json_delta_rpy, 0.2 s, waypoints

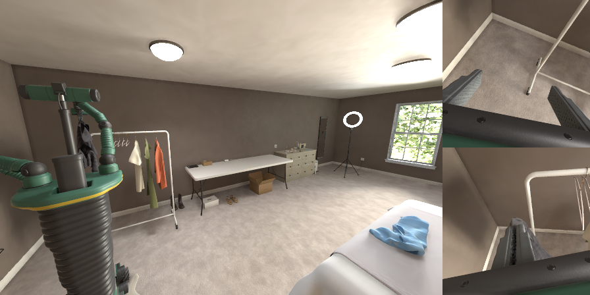R 573 -31 969, 82 9 -57, 12 -99 0, 4. L 454 216 258, 71 0 -71, 0 -100 0, 109. Base. Camera -1474 -191 916, 77 -61 -17, -63 -78 -2

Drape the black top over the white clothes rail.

{"right": {"position": {"x": -0.8, "y": 0.4, "z": 20.7}, "rotation": {"roll": 0.0, "pitch": -0.2, "yaw": -0.1}}, "left": {"position": {"x": -0.7, "y": 0.0, "z": 20.4}}}
